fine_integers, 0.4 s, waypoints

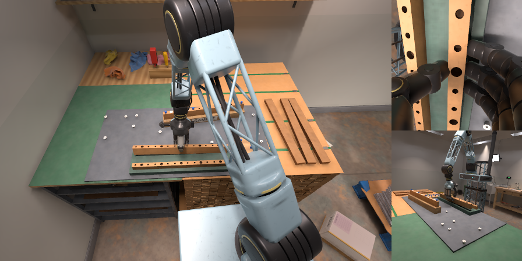R 558 213 94, -28 6 -96, 96 -5 -29, 16, tips 0 -20 175, 30 19 179, 0 19 179, -30 19 178. Camera 14 195 939, 60 -7 -80, -11 -99 0
55805,21255,9420,-21067,-19765,2447,1551,0,-1993,17452,3034,1874,17866,0,1888,17863,-3034,1889,17830

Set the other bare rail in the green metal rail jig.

55979,21038,8820,-21217,-19864,2608,156,0,611,16248,3034,-32,17128,0,-18,17126,-3034,86,17091
